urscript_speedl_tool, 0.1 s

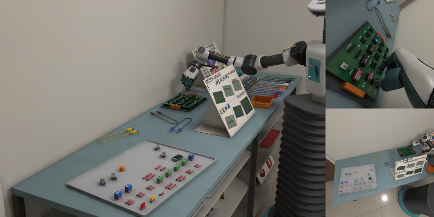R 155 654 2350, -27 96 6, -45 -7 -89, 2, tips 15 34 125, 16 58 126, 6 43 74, -10 40 66, -21 39 60. Base. Camera 722, 0 31 95, 100 0 0

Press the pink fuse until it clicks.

speedl(in_tool([0.007, -0.004, 0.013, 0.00, 0.00, 0.00]), a=5)
rq_move(255)
set_thumb([0.001, 0.020, 0.001])
set_index([-0.001, -0.017, 0.000])
set_middle([0.000, 0.000, 0.000])
set_ring([0.000, 0.000, 0.000])
set_little([0.000, 0.000, 0.000])
set_base([0.000, 0.000, 0.00])
